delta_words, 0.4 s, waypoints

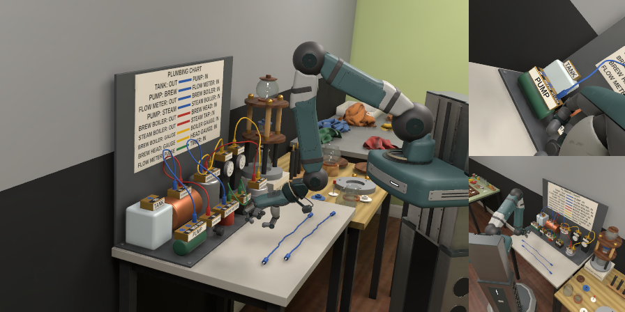R 111 683 1622, -26 95 17, -97 -26 -1, 14, tips 17 27 106, 18 67 108, 6 43 74. Base. Camera 777, 2 27 96, 100 -6 0

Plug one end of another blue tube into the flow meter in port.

R right 25 down 36 near 34 tipnear 20 cw 14 tipright 6 close 1t500501500i500501500m500500500 B500500500
